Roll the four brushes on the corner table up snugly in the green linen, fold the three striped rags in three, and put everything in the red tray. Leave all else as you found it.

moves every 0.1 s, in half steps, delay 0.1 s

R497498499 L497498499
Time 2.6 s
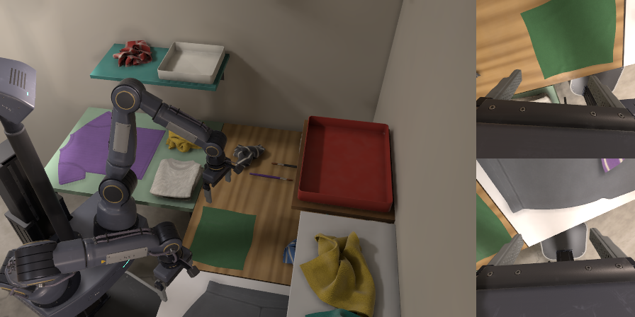C544 R443799422500600500446500416110e375718390 L470801517500600500446500416110e404703531

R497494499 L497494499
R497482499e500484500 L497482499e502484499
R497466499e502466499 L497466499e502466499
R497454499e500456500 L497452499e500456500
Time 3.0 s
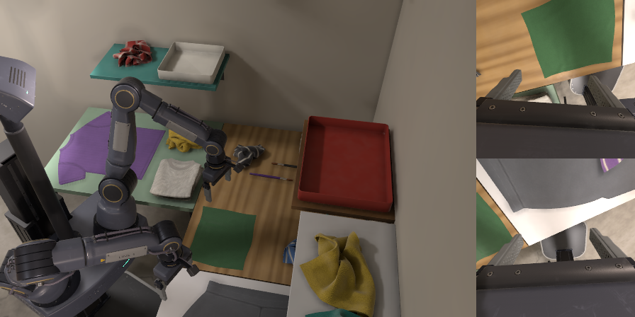C544 R443796422500600500446500416110e375717390 L470798517500600500446500416110e403702531

R497448499e498456501 L497448499e498456501
R497450499e498458501 L497448499e498458501
R497454499e500458500 L497454499e500458500
R497458499e502460499 L497458499e502458499
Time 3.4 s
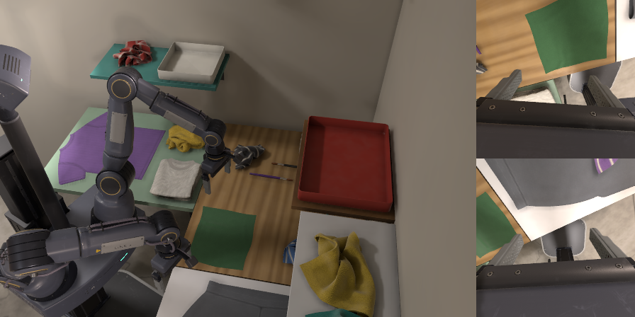C544 R443786422500600500446500416110e374708390 L470788517500600500446500416110e403693532

R497456499e502458499 L497456499e502458499
R497458499e502458499 L497456499e502458499
R497460499e502460499 L497460499e503458501
R497468499e504460500 L497468499e507460500
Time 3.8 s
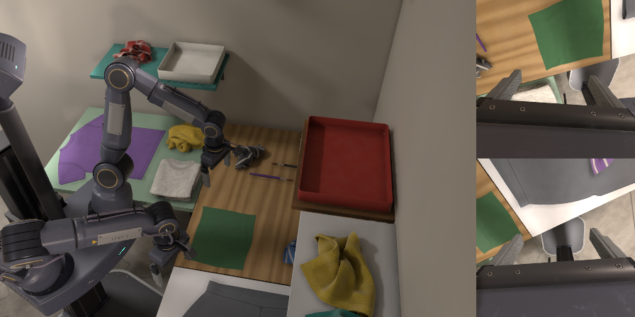C544 R443777422500600500446500416110e375699390 L470779517500600500446500416110e403684531

R497484499e504476500 L498482501e507474500
hold
L497500499
hold
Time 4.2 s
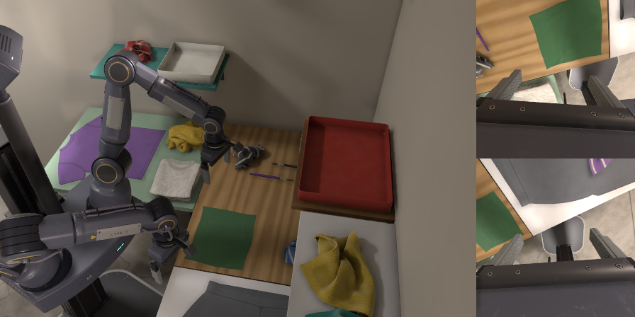C544 R443774422500600500446500416110e375693390 L471776517500600500446500416110e404678531

hold
hold
B500506500
B500520500
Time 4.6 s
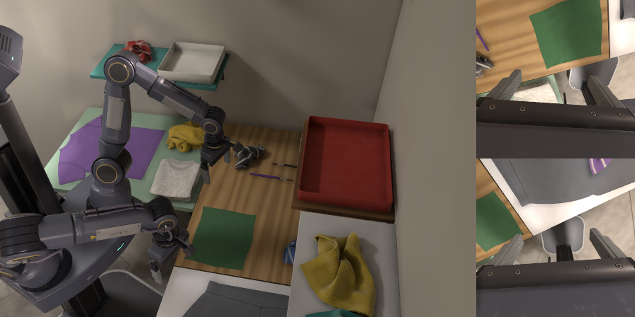C544 R443774422500600500446500416110e375693390 L470776517500600500446500416110e404678531

B500535500
B500547500
B500554500
B500557500
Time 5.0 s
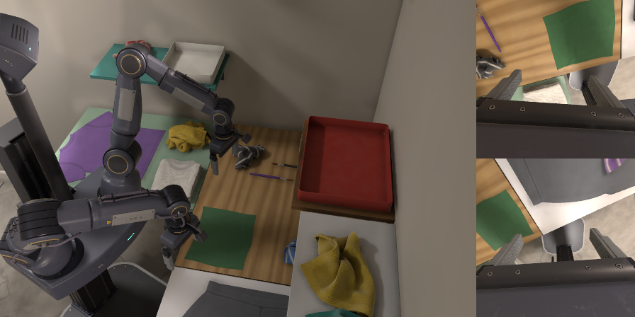C544 R452774435500600500446500416110e382693401 L479776531500600500446500416110e411678542

B500552500
B500541500
B500527500
B500512500
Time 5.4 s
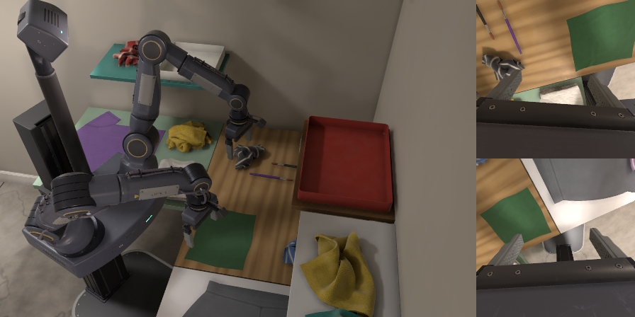C544 R463774453500600500446500416110e394693419 L490776548500600500446499416110e422678561

hold
hold
L498498501
hold
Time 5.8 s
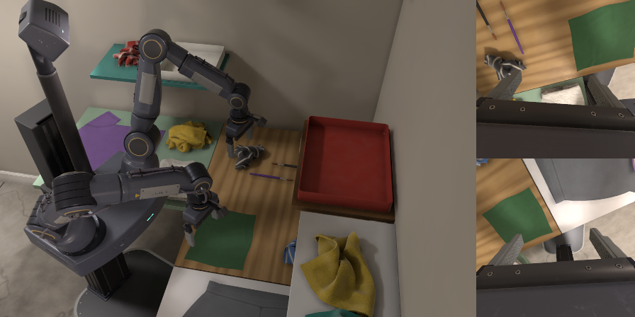C544 R463774453500600500446500416110e395693421 L490776548500600500446500416110e424678563

hold
hold
hold
L508512514500494500492
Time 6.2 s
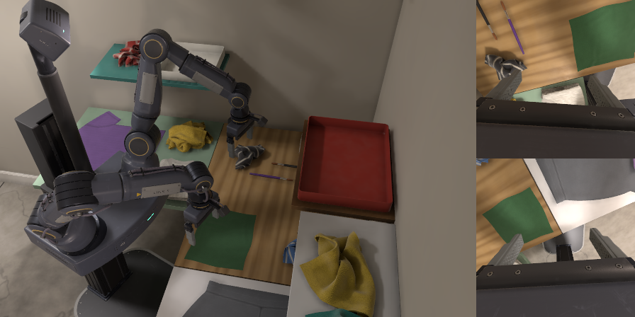C544 R464774454500600500446500416110e395693422 L491776549500600500446500416110e424678563

L522528529500488500483
L533540539500486500500
L536544544500486500483
L538546547502486499500
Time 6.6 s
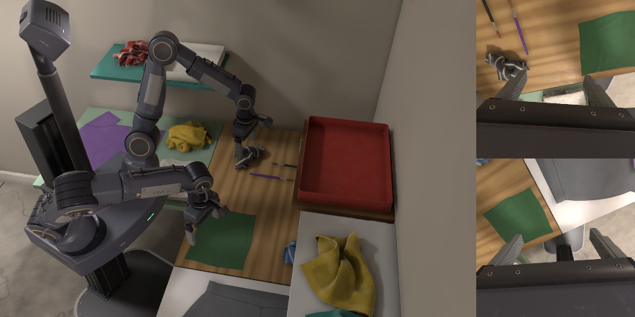C544 R464774454500600500446500416110e395693422 L496783555499600500453499412086e430680563

L539548549501486497492
L541550548499486498500
L541552548500486500492
L540556546502486499500
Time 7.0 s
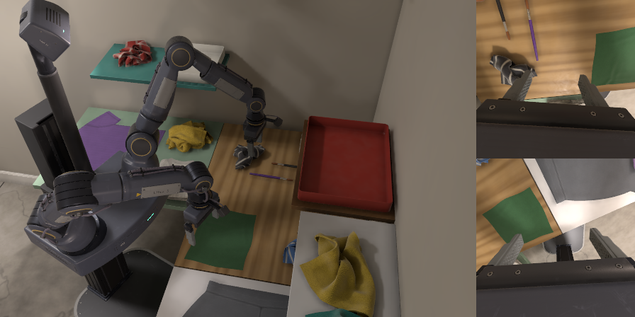C544 R464774454500600500446500416110e395693422 L505794566500600499463499407070e442685564

L536556544502486499491
L530556538502486499500
L528556530501488497492
L521560523501490497500
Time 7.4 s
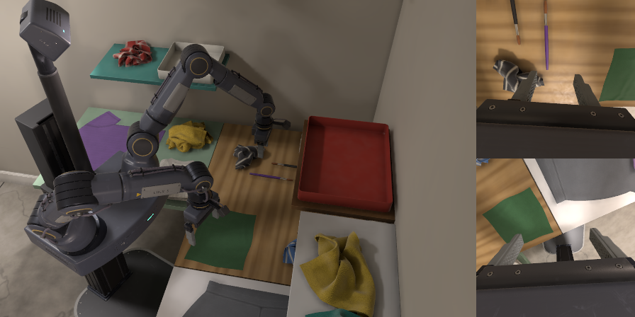C544 R464774454500600500446500416110e395693422 L513806575499600500473500404053e454694566

L518564517500494500492
L514568515500494500500
L513568513499496498491
L510564513501496497500
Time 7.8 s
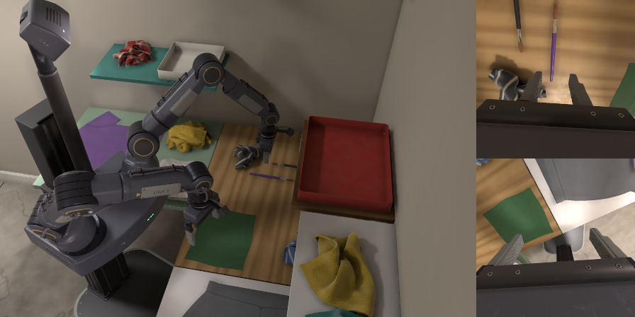C544 R464774454500600500446500416110e395693422 L517821579499600500478500403037e463704568

L508554509502496499500
L505530504
L501508502
hold
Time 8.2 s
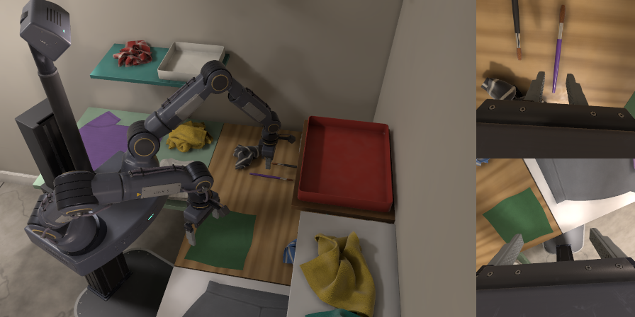C544 R464774454500600500446500416110e395693422 L519831580500600500480500402034e469712569

hold
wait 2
L496496498
L495494499
hold
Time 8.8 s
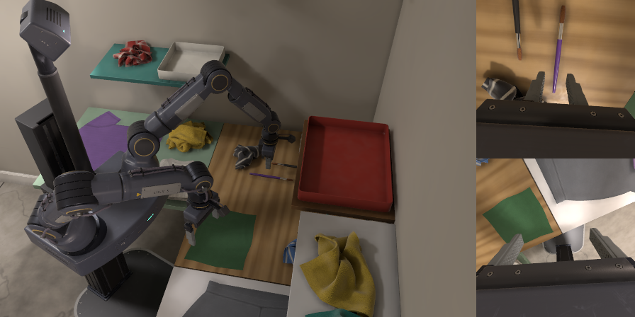C544 R464774454500600500446500416110e395693422 L519830580500600501480501402034e469712569

hold
hold
L502522496500500500497
L509546495500500500495
L510558494
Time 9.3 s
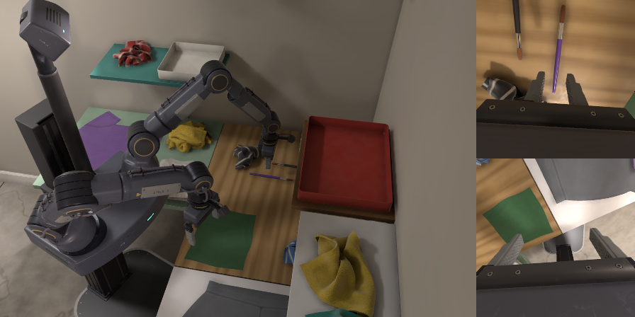C544 R463774454500600500446500416110e395693422 L519832580500600501480501402034e470713569

L508554493
L502544496
L499532498499500498495
L497520499
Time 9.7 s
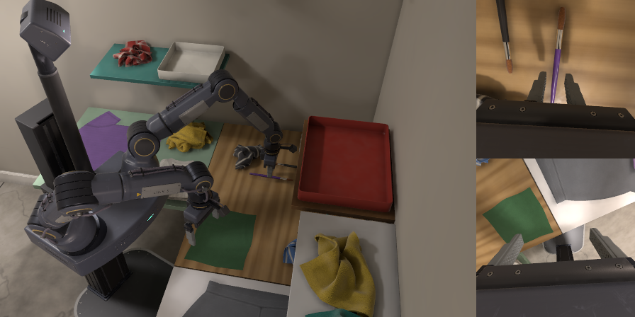C544 R464774454500600500446500416110e395693422 L521843579500600501480500402029e475722569

L497514499
L497508499
hold
hold
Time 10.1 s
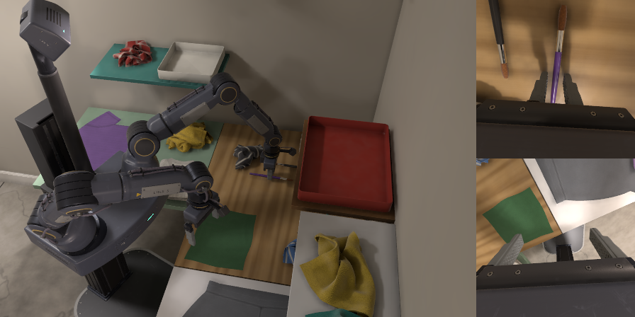C544 R464774454500600500446500416110e395693422 L521847579500600500480500402024e476725569

hold
L498496501500500500496
hold
hold
L499498498
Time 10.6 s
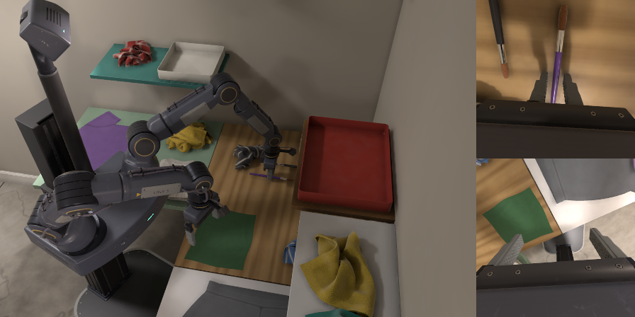C544 R464774454500600500446500416110e395693422 L521847579500600500480500402024e476725570

L499498498500500500496
L497498499500500500496
L497498499500500500496
L497498499500500500496
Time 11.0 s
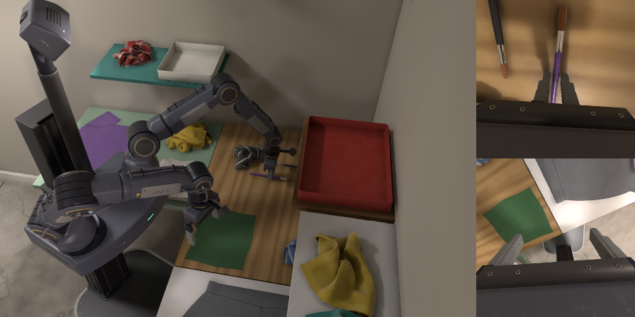C544 R464774454500600500446500416110e395693422 L521847579500600500480500402014e476725570

L497498499500500500496
L497498499500500500497
L497498499500500500497
hold
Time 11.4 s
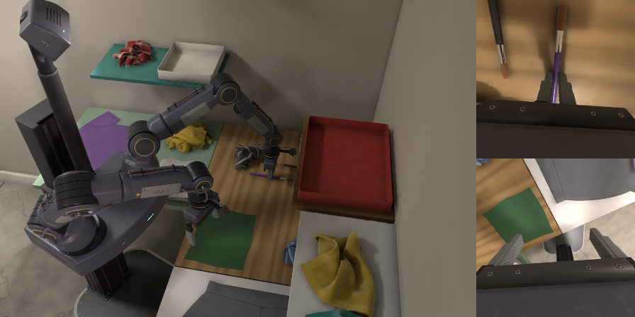C544 R464774454500600500446500416110e395693422 L521847579500600500480500402010e476725570

hold
L497502499500500500497
hold
hold
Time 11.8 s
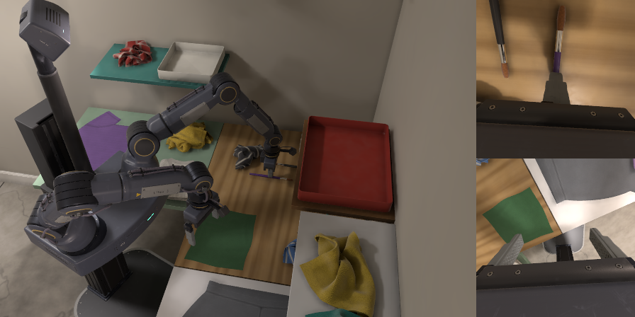C544 R464774454500600500446500416110e395693422 L521847579500600500480500402000e476724569

hold
hold
hold
L497498499
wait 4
L500496500500500500513
L500496500500500500525
hold
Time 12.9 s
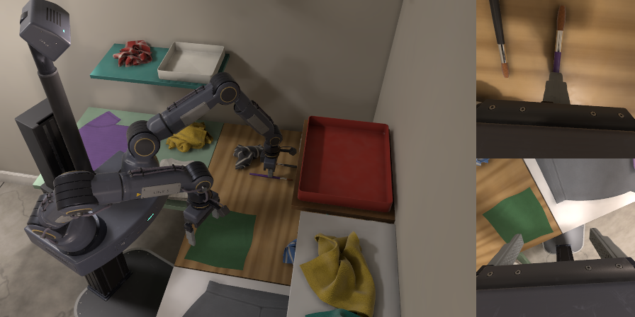C544 R464774454500600500446500416110e395693422 L521846579500600500480500402000e476724569

L497496499
L497500499
L499506498
L500510500
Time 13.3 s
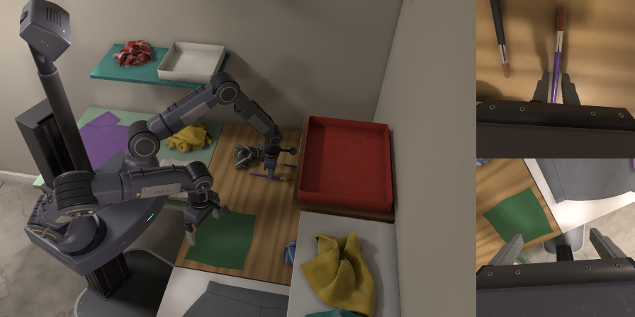C544 R464774454500600500446500416110e395693422 L521846579500600500480500402025e476724569

L498510501
L497506499
L497502499
hold
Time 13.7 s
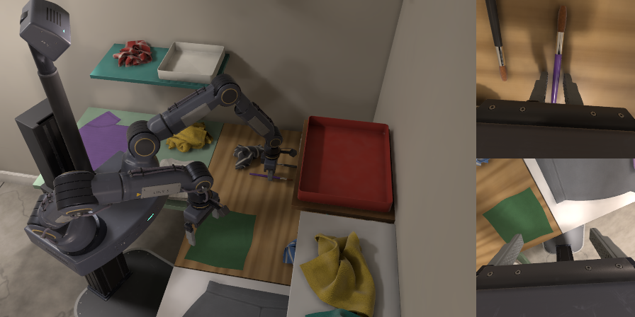C544 R464774454500600500446500416110e395693422 L522849579500600500480500402025e477726570

hold
L497498499500500500496
hold
hold
L497498499502500499496
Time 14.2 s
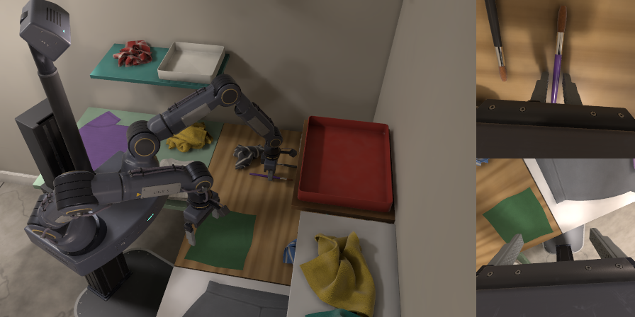C544 R464774454500600500446500416110e395693422 L522849579500600500480500402021e477726570

L497498499502500499496
L497496499499500498496
L497496499499500498496
L498498501500500500496
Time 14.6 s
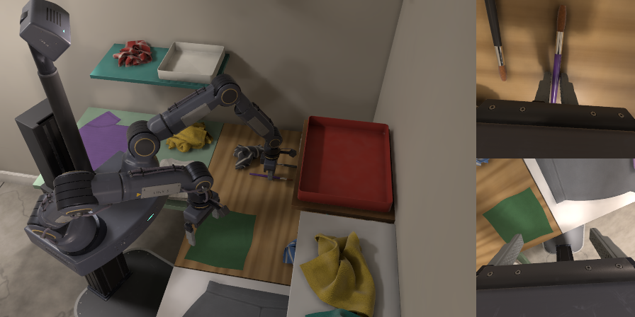C544 R464774454500600500446500416110e395693422 L521849579500600500480500402013e477726569

L500498500500500500497
L499498498500500500497
hold
L497498499
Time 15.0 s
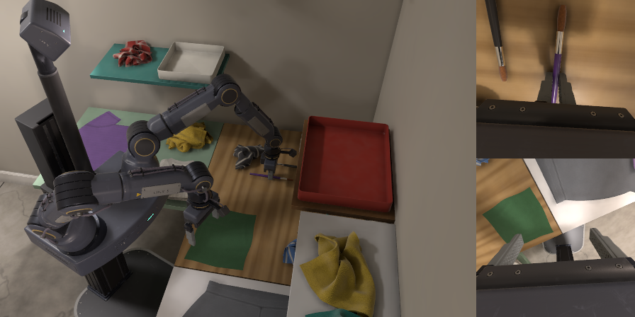C544 R464774454500600500446500416110e395693422 L522849579500600500480500402009e477726570

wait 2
L494480494500506500500
L490460487500512500500
L489446481500516500500
L485442479500516500500
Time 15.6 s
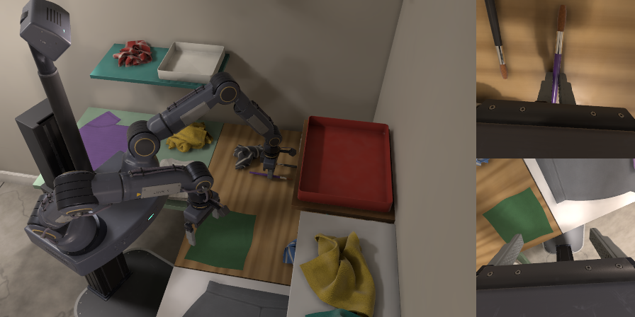C544 R464774454500600500446500416110e395693422 L521845578500600500476500403009e475723569

L484450477500516500500
L483460475500516500500
L481474472500522500500
L478484467500530500500
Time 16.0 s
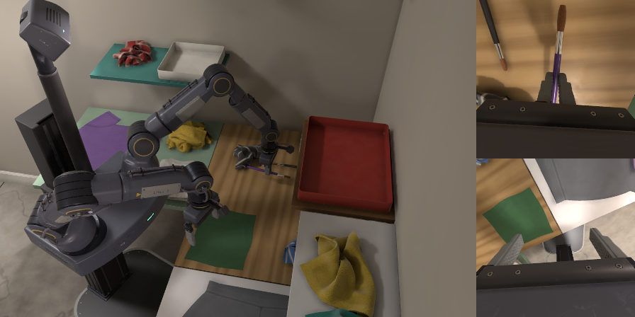C544 R464774454500600500446500416110e395693422 L518835573500600500464500407009e471713567

L475488459500534500500
L473488451500534500500
L470490446500534500500
L466492444500534500500
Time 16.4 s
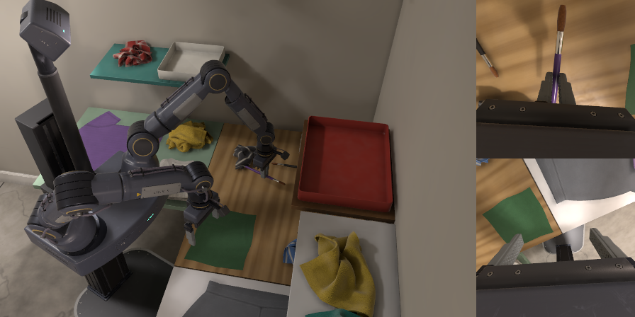C544 R464774454500600500446500416110e395693422 L513832565500600500443500418009e469709565

L464490440500534500500
L461492435500534500500
L462492434500532500500
L461492432500532500500
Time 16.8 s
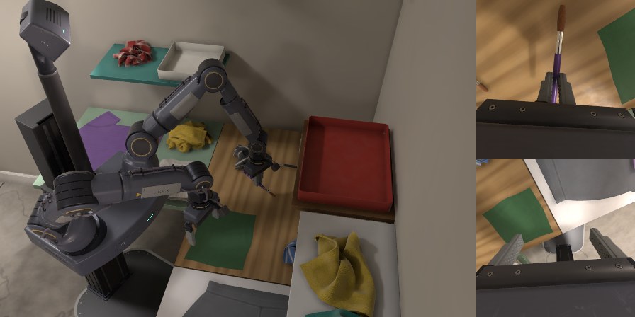C544 R464774454500600500446500416110e395693422 L506831552500600500424500435009e467704560

L459494429498534501500
L458494427498534501500
L459494432500534500500
L459496432500534500500
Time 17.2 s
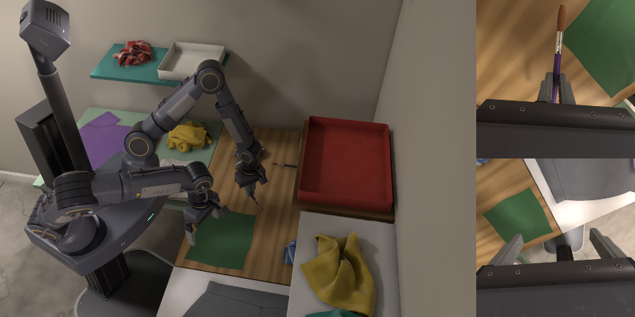C544 R464774454500600500446500416110e395693422 L498830537500600500411500455009e466701553

L460496433500532500500
L460496438500534500500
L462498441500534500500
L464500445500532500500
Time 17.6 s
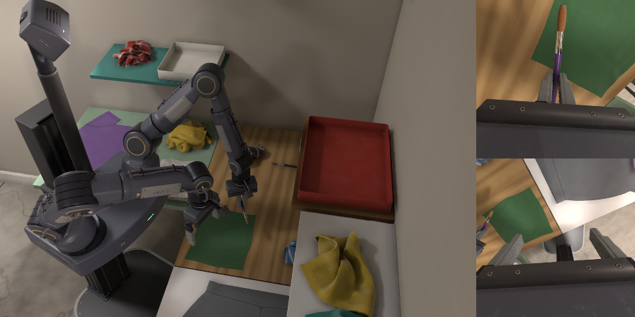C544 R464774454500600500446500416110e395693422 L490829523500600500402500479009e466699545

L463508447500528500500
L464520449500526500500
L467534452500524500500
L465544454500524500500
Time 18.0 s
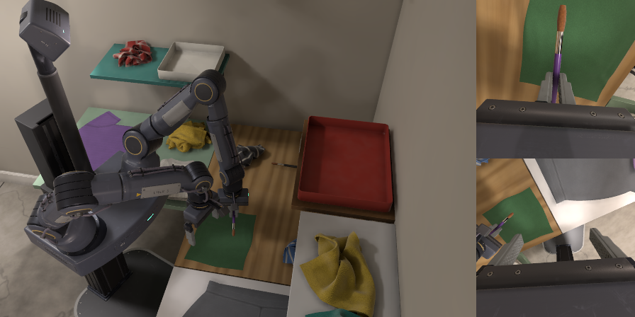C544 R464774454500600500446500416110e395693422 L483832511500600500400500501009e466700535

L468544459500522500500
L472538465500522500500
L484522482
L493506492
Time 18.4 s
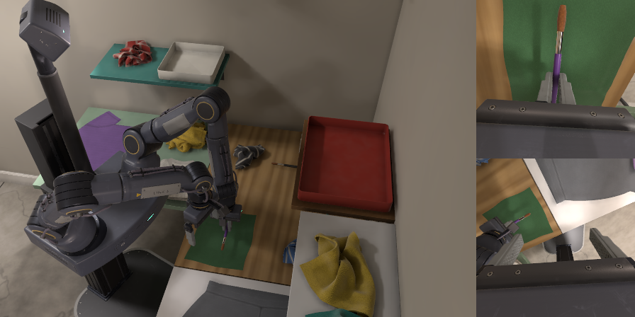C544 R464774454500600500446500416110e395693422 L476841502500600500402500518009e469706521

hold
hold
hold
hold
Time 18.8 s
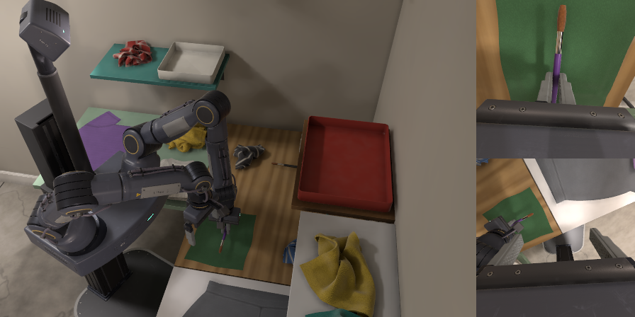C544 R464774454500600500446500416110e395693422 L476842501500600500402500520009e469707519

L498500501
hold
L498500501
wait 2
L497506499
L497514499500502500500
L499518498
L499518498
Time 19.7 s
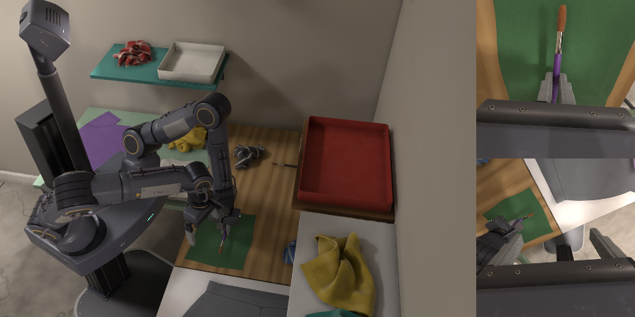C544 R464774454500600500446500416110e395693422 L476844501500600500402500520009e470708518

L497520499
L497518499
L497510499
hold
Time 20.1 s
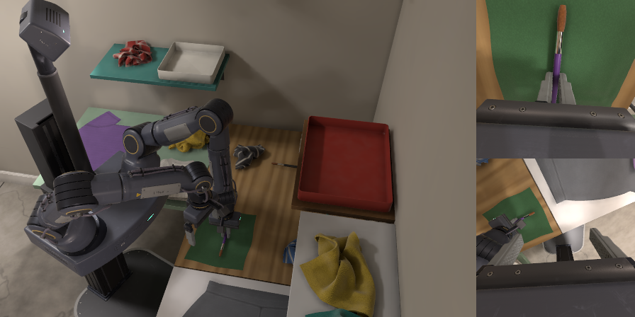C544 R464774454500600500446500416110e395693422 L476848501500600500402500520009e471712514

hold
hold
L497498499499500498507
hold
L498498501500500500500
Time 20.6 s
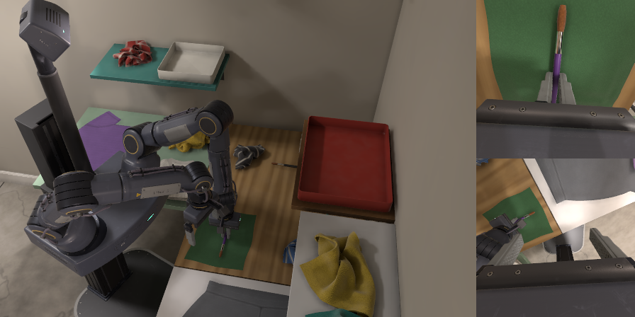C544 R464774454500600500446500416110e395693422 L476848501500600500402500520009e471712513

hold
hold
hold
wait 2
L497480499
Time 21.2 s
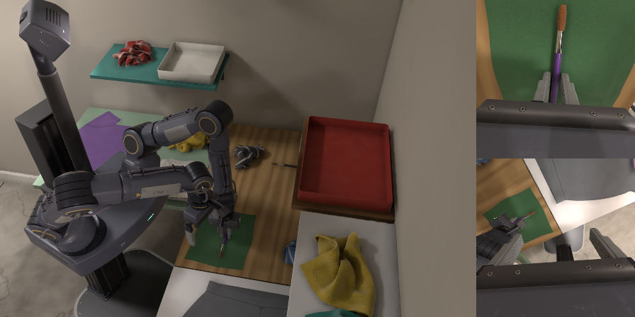C544 R464774454500600500446500416110e395693422 L476848501500600500402500520016e471712514

L497462499
L498452501
L500450504500498500503
L505452511500488500500
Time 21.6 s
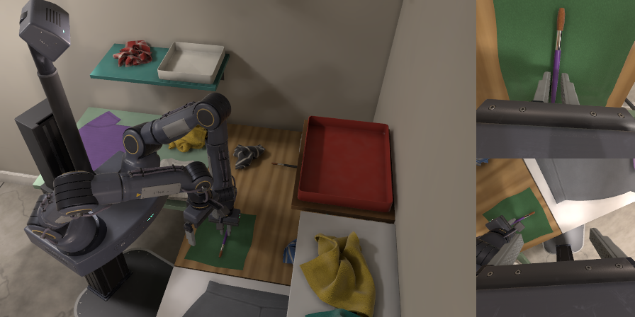C544 R464774454500600500446500416110e395693422 L476842501500600500402500520016e469707519

L512456521500480500505
L525458537500476500500
L533458550500474500506
L542462561500474500500
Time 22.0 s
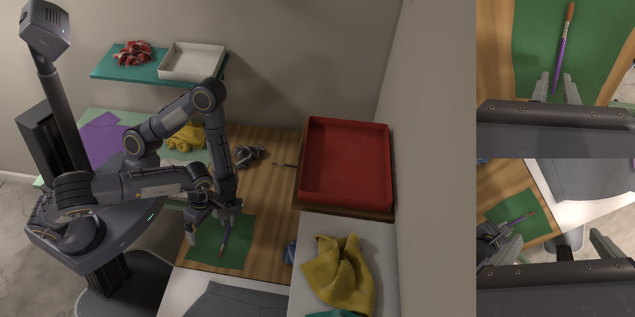C544 R464774454500600500446500416110e395693422 L479832506500600500400500508021e466700530

L547468565500474500500
L549476569500474500500
L548484567500474500500
L547490565500470500500
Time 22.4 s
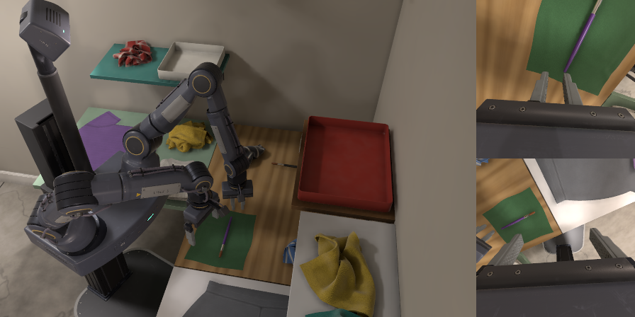C544 R464774454500600500446500416110e395693422 L489825519500600500401500488023e463697545

L547496565500468500503
L551498572502466499500
L555500575502466499500
L557500578500464500500
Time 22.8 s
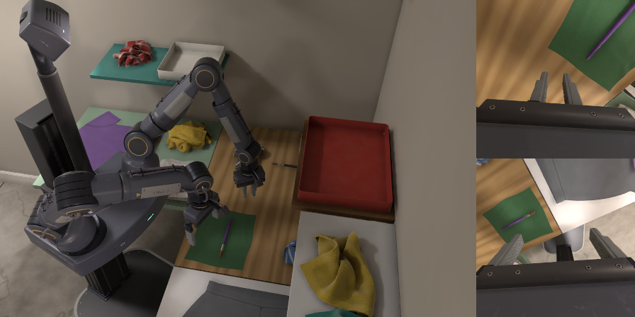C544 R464774454500600500446500416110e395693422 L500824534500600500406500466023e464698553

L560500583500464500504
L557500582502466499500
L558500584502464499500
L559500581499464498500
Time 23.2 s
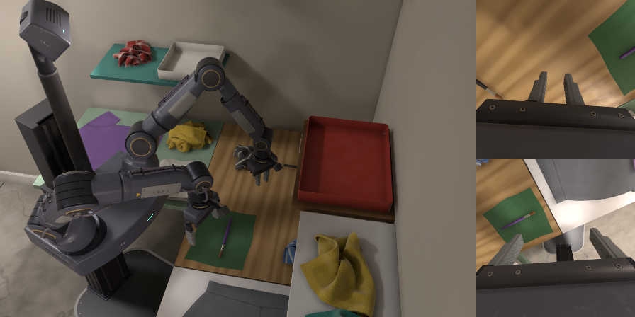C544 R464774454500600500446500416110e395693422 L512825552500600500418500442027e466703560

L559502581499466498500
L556502576502466499500
L555502575502464499503
L551502569502464499500
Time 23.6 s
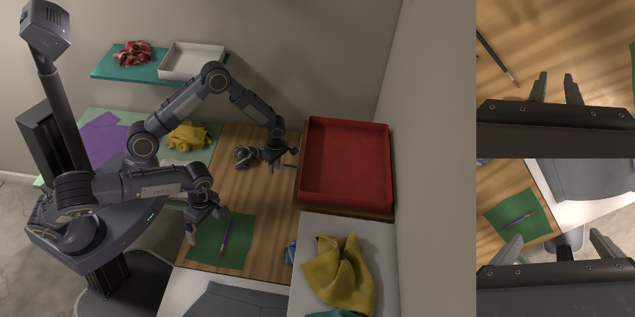C544 R464774454500600500446500416110e395693422 L525826569500600500436500423027e470711566

L546502564500466500500
L540502555500466500500
L536504548501466497500
L531514540501474497500
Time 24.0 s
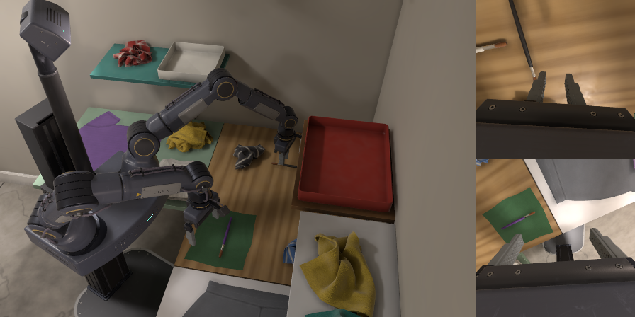C544 R464774454500600500446500416110e395693422 L536826583499600500458499409030e474721569

L526524536502484499500
L524538532500488500500
L524546528500488500500
L519548524500488500500
